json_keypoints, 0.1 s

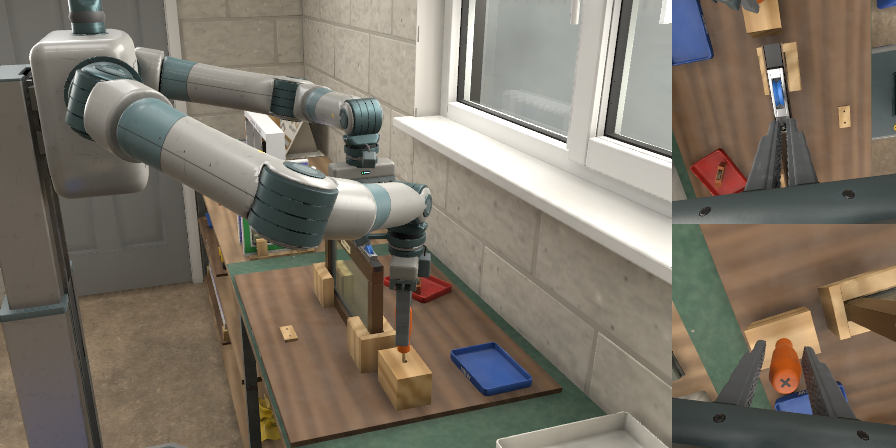R 557 -390 148, -1 0 -100, 45 89 0, 46. L 545 -192 262, 0 -1 -100, -100 2 0, 8. Base. Camera 122 -1388 782, 27 89 -36, 95 -30 -1
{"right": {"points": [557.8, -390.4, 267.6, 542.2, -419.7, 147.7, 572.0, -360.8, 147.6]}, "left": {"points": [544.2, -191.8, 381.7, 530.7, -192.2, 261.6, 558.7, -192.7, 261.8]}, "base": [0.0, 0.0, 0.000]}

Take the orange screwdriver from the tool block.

{"right": {"points": [557.4, -390.0, 261.6, 542.6, -419.5, 141.6, 572.4, -360.7, 141.6]}, "left": {"points": [544.1, -191.7, 381.9, 534.7, -192.1, 261.8, 554.7, -192.4, 261.9]}, "base": [-0.2, 0.0, 0.000]}
